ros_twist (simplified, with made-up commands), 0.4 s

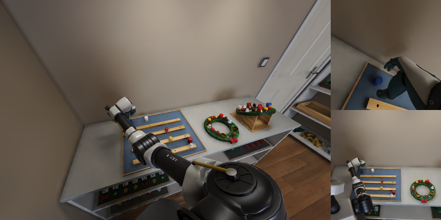R 703 -271 902, 0 0 -100, 86 -51 0, 68, tips 15 5 124, 24 88 126, 7 88 126, -10 40 66, -22 40 60. Base. Camera 73 -61 1473, 58 -53 -63, -66 -75 2

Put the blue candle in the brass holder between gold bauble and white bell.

twist: {linear: {x: -0.001, y: 0.000, z: -0.038}, angular: {x: 0.00, y: 0.00, z: 0.00}}
gripper: {position: 0.046}
thumb: {thumb_x: 0.000, thumb_y: 0.031, thumb_z: 0.000}
index: {index_x: 0.000, index_y: -0.029, index_z: 0.000}
middle: {middle_x: 0.000, middle_y: -0.030, middle_z: 0.000}
ring: {ring_x: 0.000, ring_y: 0.000, ring_z: 0.000}
little: {little_x: 0.000, little_y: 0.000, little_z: 0.000}
cmd_vel: {linear: {x: 0.000, y: 0.000}, angular: {z: 0.000}}
